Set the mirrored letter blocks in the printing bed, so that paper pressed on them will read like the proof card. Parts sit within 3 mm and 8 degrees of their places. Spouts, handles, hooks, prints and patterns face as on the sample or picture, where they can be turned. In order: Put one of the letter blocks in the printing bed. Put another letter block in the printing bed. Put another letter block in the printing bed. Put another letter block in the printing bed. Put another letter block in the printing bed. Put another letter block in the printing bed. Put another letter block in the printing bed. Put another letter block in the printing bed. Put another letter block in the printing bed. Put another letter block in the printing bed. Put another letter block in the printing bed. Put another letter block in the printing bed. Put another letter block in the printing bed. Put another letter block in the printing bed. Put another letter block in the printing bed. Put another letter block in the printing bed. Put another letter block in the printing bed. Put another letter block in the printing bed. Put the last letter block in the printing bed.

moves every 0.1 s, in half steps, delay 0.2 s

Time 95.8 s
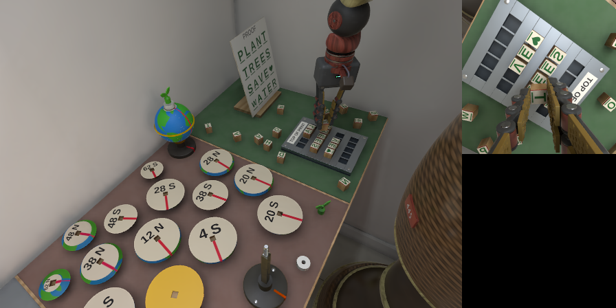C547 R561631393500600500401500512021e582464362

R557512455500560500500
R536512473499538497500
R516508487499518497500
hold
hold
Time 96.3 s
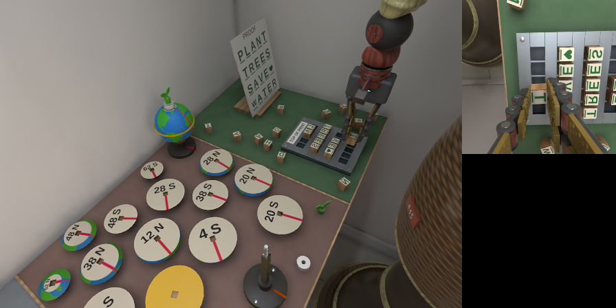C547 R573634384500600499417501556021e586464361

hold
R501510496
R500522496501500498500
R499528497
R499522497
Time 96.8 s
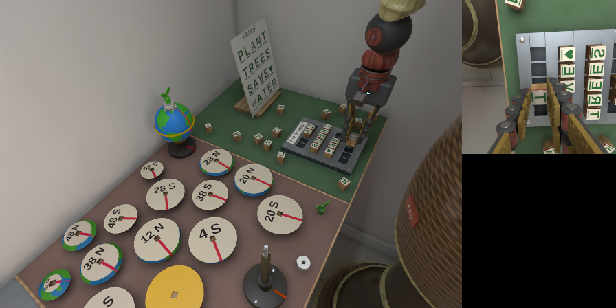C547 R573637383501600499418502557021e585466362

R501518496
R501514496502500501510
R501510498502500501507
R501506498
hold
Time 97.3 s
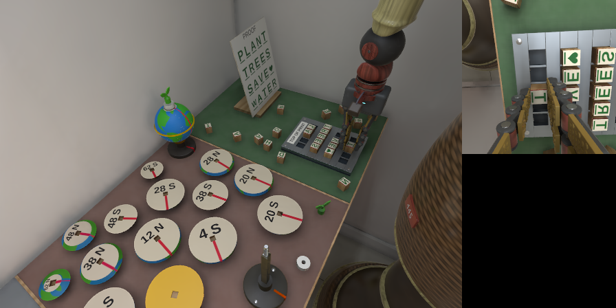C547 R573642383502600500418501557021e583471364

hold
hold
hold
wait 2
R503480499
R502464501500498500500
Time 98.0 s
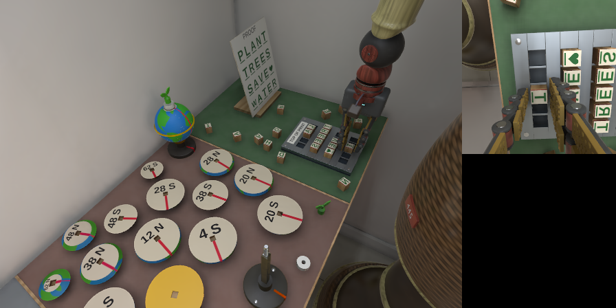C547 R573643383501600500418501557029e583471364

R500460513500490500500
R497470531500480500500
R491480569499460502500
R487486600497442501500
R483492620500430500500
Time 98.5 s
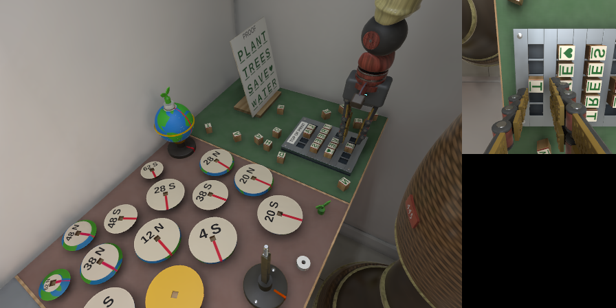C547 R572635391501600500410501543029e585466365

R484496624500426500500
R486500619500428500500
R488502608502432501500
R492506580502450501500
R495506549502468501500
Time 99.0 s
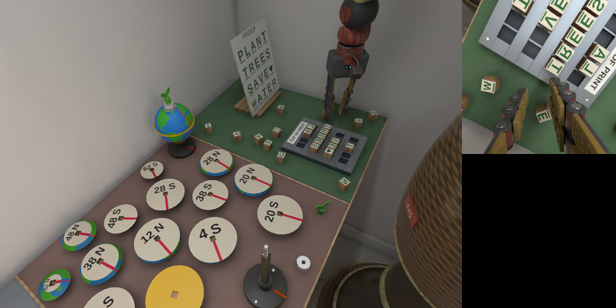C547 R567636422500600499402500481029e586473378

R497504520
R501498503503494499500
R501496498
R501496498502500501500
hold
